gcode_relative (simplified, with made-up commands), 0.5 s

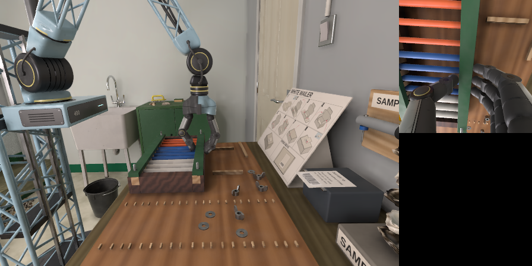R 615 -124 85, -4 0 -100, 100 -7 -4, 28, tips 0 -27 175, 30 25 178, 0 24 178, -30 24 178. Camera 595 -820 322, 3 96 -27, 100 -4 -5

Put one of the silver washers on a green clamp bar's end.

G91 G1 X1.4 Y-0.3 Z23.1 A-0.1 B-0.7 C0.0 S33.9
M100 (thumb) 0.0 -1.6 0.4
M100 (index) 0.0 1.1 0.0
M100 (middle) 0.0 2.2 0.1
M100 (ring) 0.0 2.2 0.1
